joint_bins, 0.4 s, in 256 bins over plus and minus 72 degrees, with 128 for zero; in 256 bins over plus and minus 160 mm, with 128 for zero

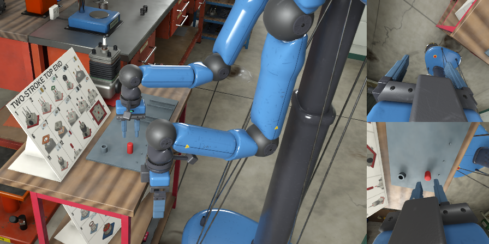R joints -30 15 86 0 -101 108, 470 5 896, 0 0 -100, -98 -21 0, 31. L joints 26 -7 120 0 -113 -16, 347 347 940, 0 0 -100, 17 -99 0, 94. Torso joints 775. Base. Camera 309 1145 1775, -1 -81 -58, -100 -4 8

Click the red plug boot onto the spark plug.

128 128 123 128 133 128 84 128 128 128 128 128 128 255 128 128 128 128
